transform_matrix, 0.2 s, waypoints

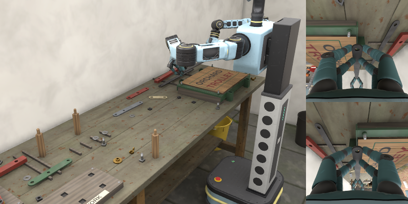R 410 -183 951, 1 42 -91, -100 1 -1, 18, tips 18 -16 130, 19 18 131, -19 12 131, -19 -10 131. L 413 176 951, 1 -41 -91, 100 -1 1, 18, tips 19 18 130, 19 -17 130, -19 -11 131, -19 12 131. Base. Camera -525 1703 1593, 54 -72 -42, -80 -59 -1
right matrix: -0.009 -1.000 0.014 0.410 -0.910 0.014 0.415 -0.183 -0.415 -0.009 -0.910 0.951; gripper: 0.018; thumb: 0.018 -0.016 0.130; index: 0.019 0.018 0.131; middle: -0.019 0.012 0.131; ring: -0.019 -0.010 0.131
left matrix: 0.012 1.000 0.005 0.413 0.912 -0.008 -0.411 0.176 -0.410 0.010 -0.912 0.951; gripper: 0.018; thumb: 0.019 0.018 0.130; index: 0.019 -0.017 0.130; middle: -0.019 -0.011 0.131; ring: -0.019 0.012 0.131
base: 0.000 0.000 0.000

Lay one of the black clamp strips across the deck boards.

right matrix: -0.012 -1.000 0.014 0.389 -0.910 0.017 0.415 -0.183 -0.415 -0.008 -0.910 0.914; gripper: 0.003; thumb: 0.018 -0.003 0.125; index: 0.019 -0.002 0.123; middle: -0.019 -0.008 0.121; ring: -0.019 0.011 0.120
left matrix: 0.018 1.000 -0.001 0.390 0.913 -0.017 -0.408 0.177 -0.408 0.006 -0.913 0.913; gripper: 0.004; thumb: 0.019 0.006 0.126; index: 0.019 0.003 0.122; middle: -0.019 0.010 0.120; ring: -0.019 -0.009 0.120
